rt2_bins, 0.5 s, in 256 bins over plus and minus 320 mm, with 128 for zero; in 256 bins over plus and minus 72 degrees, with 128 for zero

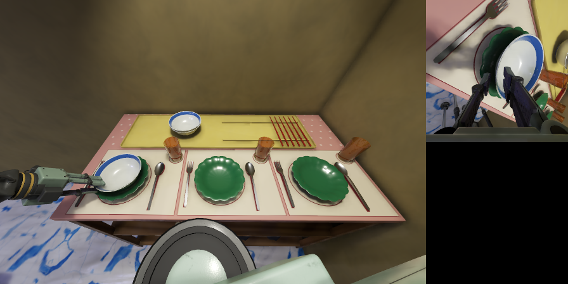R 551 327 70, 31 -43 -85, 49 -69 53, 26. Base. Head -14 47. Camera 233 -19 534, 66 -16 -73, -24 -97 0

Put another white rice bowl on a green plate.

0 130 125 149 131 131 130 200 128 128 128 128 128
